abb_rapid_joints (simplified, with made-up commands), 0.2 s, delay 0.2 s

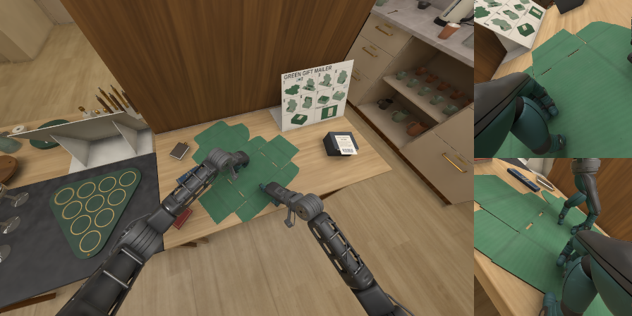R joints -6 30 -20 115 37 -53 -15, 442 -141 780, 11 10 -99, 74 66 15, 29, tips 16 17 107, 16 77 108, 6 44 74, -10 40 66. L joints 35 11 -47 78 35 -60 -5, 581 -20 797, 0 0 -100, -70 72 0, 31, tips 15 -22 124, 20 -68 124, 4 -69 125, -12 -72 122. Torso joints 357. Base. Head 0 60. Camera 228 0 1505, 50 0 -87, 0 -100 0
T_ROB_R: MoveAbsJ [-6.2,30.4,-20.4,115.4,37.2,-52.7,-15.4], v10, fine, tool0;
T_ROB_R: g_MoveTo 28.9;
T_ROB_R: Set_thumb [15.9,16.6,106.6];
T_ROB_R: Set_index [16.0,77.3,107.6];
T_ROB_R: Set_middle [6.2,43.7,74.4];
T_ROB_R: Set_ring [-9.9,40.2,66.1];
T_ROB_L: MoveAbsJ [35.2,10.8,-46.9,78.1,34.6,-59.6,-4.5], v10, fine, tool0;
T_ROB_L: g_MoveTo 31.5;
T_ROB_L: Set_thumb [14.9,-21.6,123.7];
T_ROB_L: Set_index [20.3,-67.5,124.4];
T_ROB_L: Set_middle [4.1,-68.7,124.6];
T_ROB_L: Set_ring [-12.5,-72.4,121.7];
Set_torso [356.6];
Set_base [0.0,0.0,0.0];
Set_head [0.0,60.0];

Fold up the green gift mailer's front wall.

T_ROB_R: MoveAbsJ [-5.2,29.5,-21.0,114.6,36.6,-52.9,-15.2], v20, fine, tool0;
T_ROB_R: g_MoveTo 29.1;
T_ROB_R: Set_thumb [15.9,15.9,106.6];
T_ROB_R: Set_index [15.9,77.4,107.6];
T_ROB_R: Set_middle [6.2,43.7,74.5];
T_ROB_R: Set_ring [-9.9,40.2,66.2];
T_ROB_L: MoveAbsJ [33.4,11.2,-47.4,77.3,34.1,-56.9,-5.1], v80, fine, tool0;
T_ROB_L: g_MoveTo 16.9;
T_ROB_L: Set_thumb [15.6,-28.2,123.3];
T_ROB_L: Set_index [20.7,-68.4,125.0];
T_ROB_L: Set_middle [4.1,-70.0,125.3];
Set_torso [355.0];
Set_head [-0.1,60.0];
